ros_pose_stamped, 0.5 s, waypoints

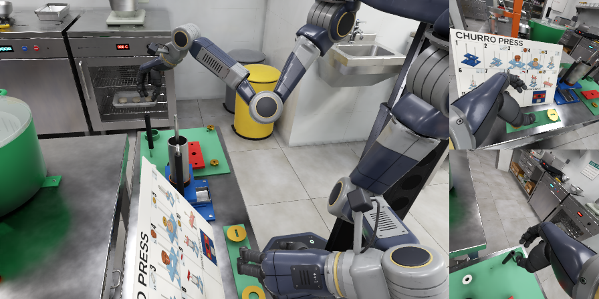R 604 -320 223, 17 12 -98, 72 -70 5, 27, tips 15 26 124, 23 68 125, 6 67 125, -10 40 66, -21 39 60. L 387 286 192, 7 -74 -67, -100 -9 0, 59, tips 15 -9 124, 23 -84 125, 6 -84 125, -10 -41 66, -21 -39 60. Base. Camera 532 580 643, -17 -79 -59, -98 18 4
right_pose: {position: {x: 0.6043, y: -0.3199, z: 0.2229}, orientation: {x: -0.915, y: -0.389, z: -0.104, w: 0.019}}
right_gripper: {position: 0.0266}
right_thumb: {thumb_x: 0.0145, thumb_y: 0.0258, thumb_z: 0.1239}
right_index: {index_x: 0.0232, index_y: 0.0676, index_z: 0.1249}
right_middle: {middle_x: 0.0062, middle_y: 0.0672, middle_z: 0.1251}
right_ring: {ring_x: -0.0099, ring_y: 0.0401, ring_z: 0.0659}
right_little: {little_x: -0.0210, little_y: 0.0395, little_z: 0.0596}
left_pose: {position: {x: 0.3867, y: 0.2860, z: 0.1916}, orientation: {x: 0.676, y: -0.614, z: 0.301, w: 0.274}}
left_gripper: {position: 0.0595}
left_thumb: {thumb_x: 0.0146, thumb_y: -0.0093, thumb_z: 0.1243}
left_index: {index_x: 0.0233, index_y: -0.0838, index_z: 0.1251}
left_middle: {middle_x: 0.0062, middle_y: -0.0837, middle_z: 0.1253}
left_ring: {ring_x: -0.0099, ring_y: -0.0406, ring_z: 0.0656}
left_little: {little_x: -0.0215, little_y: -0.0386, little_z: 0.0595}
base: {forward: 0.0000, left: 0.0000, turn_left: 0.000}

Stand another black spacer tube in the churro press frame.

right_pose: {position: {x: 0.6143, y: -0.3319, z: 0.1884}, orientation: {x: -0.934, y: -0.342, z: -0.103, w: 0.012}}
right_gripper: {position: 0.0273}
right_thumb: {thumb_x: 0.0146, thumb_y: 0.0252, thumb_z: 0.1244}
right_middle: {middle_x: 0.0062, middle_y: 0.0675, middle_z: 0.1251}
right_ring: {ring_x: -0.0099, ring_y: 0.0400, ring_z: 0.0658}
right_little: {little_x: -0.0215, little_y: 0.0395, little_z: 0.0590}
left_pose: {position: {x: 0.3866, y: 0.2862, z: 0.1916}, orientation: {x: 0.676, y: -0.614, z: 0.301, w: 0.274}}
left_gripper: {position: 0.0592}
left_thumb: {thumb_x: 0.0147, thumb_y: -0.0085, thumb_z: 0.1243}
left_index: {index_x: 0.0233, index_y: -0.0839, index_z: 0.1251}
left_middle: {middle_x: 0.0062, middle_y: -0.0845, middle_z: 0.1251}
left_ring: {ring_x: -0.0099, ring_y: -0.0407, ring_z: 0.0651}
left_little: {little_x: -0.0213, little_y: -0.0386, little_z: 0.0596}
base: {forward: 0.0001, left: -0.0001, turn_left: 0.000}
